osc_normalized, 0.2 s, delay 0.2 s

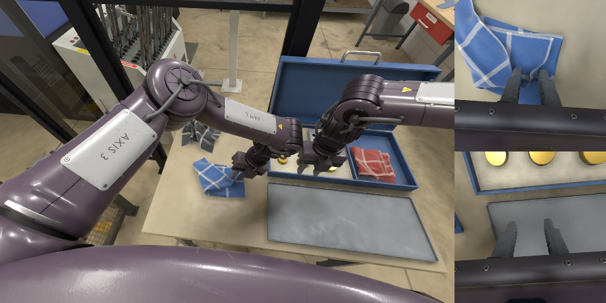R 434 -209 131, 0 0 -100, 0 -100 0, 38. L 443 9 32, -3 39 -92, 10 -91 -39, 24. Base. Head 7 56. Camera 127 6 649, 56 7 -83, 12 -99 0

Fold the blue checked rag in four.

[0.000, 0.000, 0.000, 0.000, 0.000, 0.000, 0.31, 0.010, -0.080, 0.013, -0.193, -0.010, -0.008, 0.56, 0.000, 0.000, 0.000, 0.000, 0.000]
